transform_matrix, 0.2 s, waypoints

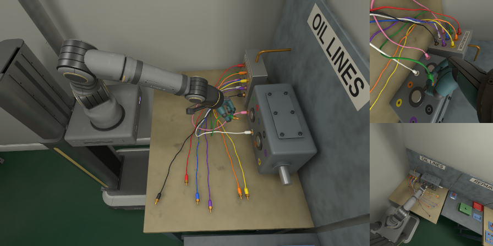R 566 -96 166, 49 -46 -74, 42 87 -26, 2, tips 14 29 90, 15 50 91, 5 38 53. Base. Camera 431 -516 810, -5 54 -84, 100 -1 -7
matrix: -0.764 0.417 0.492 0.566 0.178 0.869 -0.461 -0.096 -0.620 -0.264 -0.739 0.166; gripper: 0.002; thumb: 0.014 0.029 0.090; index: 0.015 0.050 0.091; middle: 0.005 0.038 0.053
base: 0.000 0.000 0.000

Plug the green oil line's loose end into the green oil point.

matrix: -0.816 0.022 0.577 0.597 -0.175 0.943 -0.283 -0.006 -0.550 -0.332 -0.766 0.156; gripper: 0.001; thumb: 0.015 0.038 0.086; index: 0.017 0.041 0.086; middle: 0.005 0.037 0.053
